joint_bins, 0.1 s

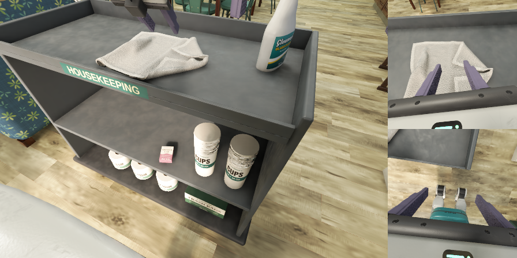R joints 156 -4 -122 61 -19 101 -128, 372 21 1088, 0 0 -100, 0 -100 0, 128. L joints 134 57 -120 101 -102 65 55, 615 353 958, 70 12 -71, 17 -99 0, 60. Torso joints 170. Camera 143 35 1139, 62 30 -72, 43 -90 0

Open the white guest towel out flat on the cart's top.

128 128 128 128 128 128 128 255 121 122 125 119 127 120 128 79 128
